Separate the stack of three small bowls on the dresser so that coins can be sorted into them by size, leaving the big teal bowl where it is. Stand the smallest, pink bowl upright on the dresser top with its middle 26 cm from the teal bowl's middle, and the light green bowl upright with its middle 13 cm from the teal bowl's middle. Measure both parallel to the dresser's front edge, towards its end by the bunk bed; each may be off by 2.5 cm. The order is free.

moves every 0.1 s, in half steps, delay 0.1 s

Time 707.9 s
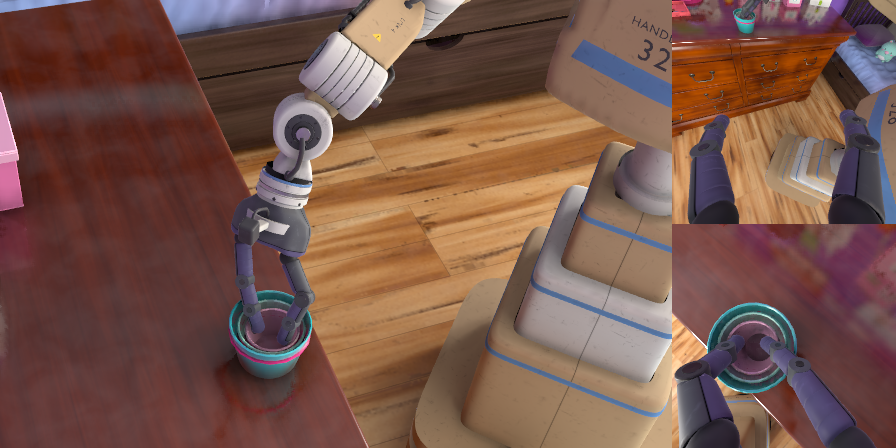C547 R502744438480585450411505545018t500446644i500480645e548681520 L653699469421560513499478597126t500575646i500426647e751686452

Rt500507504
Rt500504503
Rt500496502
Rt500488499
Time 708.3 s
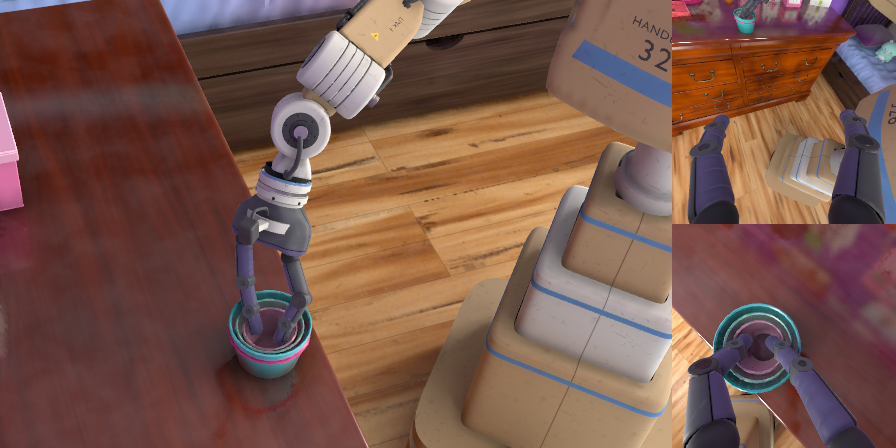C547 R503744438481584450411507545015t500455648i500486648e548681520 L653699469421560513499478597126t500575646i500426647e751686452

Rt500484496
Rt500495496
R503498505t500494495
Rt500491495
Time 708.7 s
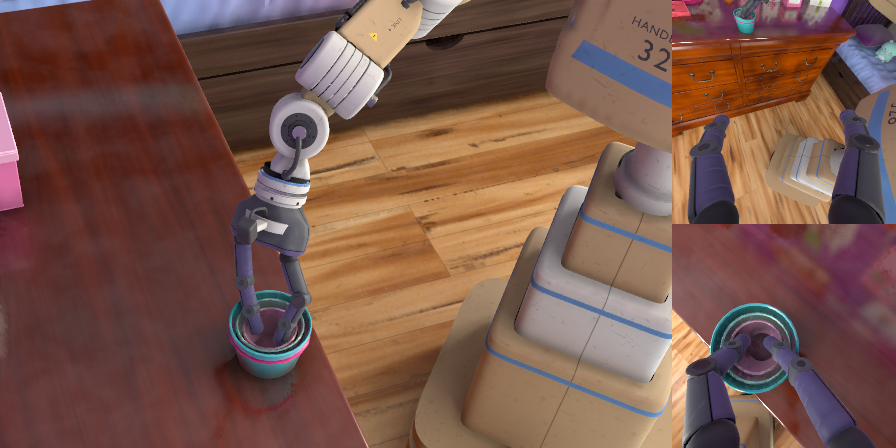C547 R503744438481584450411507545015t500452646i500484647e548681520 L653699469421560513499478597126t500575646i500426647e751686451

Rt500485496
Rt500485498
Rt500492501
Rt500499502
